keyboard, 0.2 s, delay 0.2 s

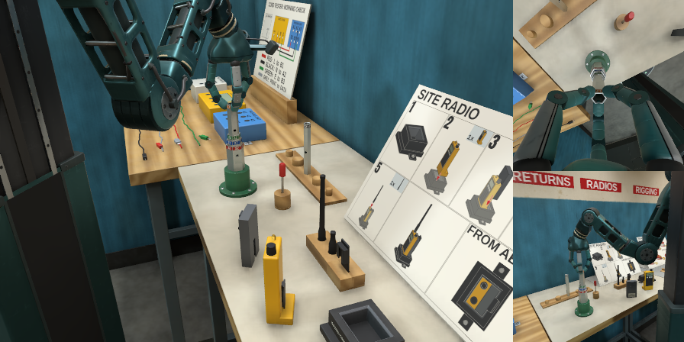R -66 269 951, -2 100 -2, -68 -2 -73, 15, tips 0 -14 152, 14 8 152, -15 9 152. Base. Camera 482, -2 42 91, 100 5 0

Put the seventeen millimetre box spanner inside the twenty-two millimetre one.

> f18 x15
